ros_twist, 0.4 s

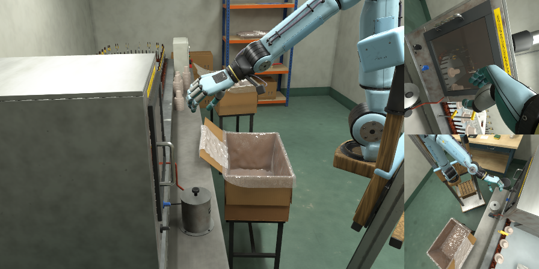R 634 276 1220, 56 1 -83, 26 95 18, 46, tips 15 17 125, 21 77 125, 4 78 125, -12 78 122, -27 80 109. Camera -39 1036 1574, 61 -68 -41, -75 -66 -2

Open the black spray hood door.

twist: {linear: {x: -0.082, y: 0.105, z: -0.037}, angular: {x: -0.07, y: -0.18, z: 0.68}}
gripper: {position: 0.046}
thumb: {thumb_x: 0.000, thumb_y: 0.000, thumb_z: 0.000}
index: {index_x: 0.000, index_y: 0.000, index_z: 0.000}
middle: {middle_x: 0.000, middle_y: 0.000, middle_z: 0.000}
ring: {ring_x: 0.000, ring_y: 0.000, ring_z: 0.000}
little: {little_x: 0.000, little_y: 0.000, little_z: 0.000}
